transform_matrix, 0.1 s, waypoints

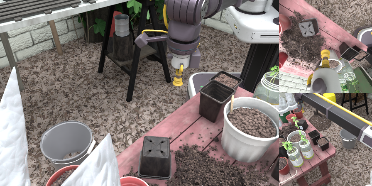R 532 796 949, 0 0 -100, 0 -100 0, 40. Camera 618 1261 1314, 1 -76 -65, -100 -1 -1
matrix: 1.000 0.000 -0.002 0.532 0.000 -1.000 -0.003 0.796 -0.002 0.003 -1.000 0.949; gripper: 0.040

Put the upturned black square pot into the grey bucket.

matrix: 1.000 0.000 0.000 0.548 0.000 -1.000 0.000 0.824 0.000 0.000 -1.000 0.939
